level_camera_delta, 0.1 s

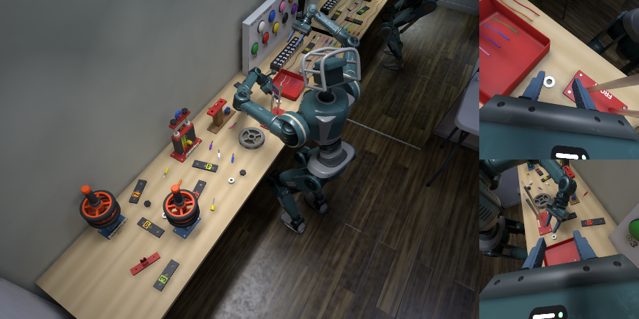R 303 1190 1723, -54 59 -60, -75 -1 66, 54. L 220 1429 1535, 69 72 -8, -10 -2 -99, 54. Base. Camera 1521, -1 81 59, 100 1 0

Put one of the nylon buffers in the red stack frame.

R500500500 L517507510501495495500 B500500500
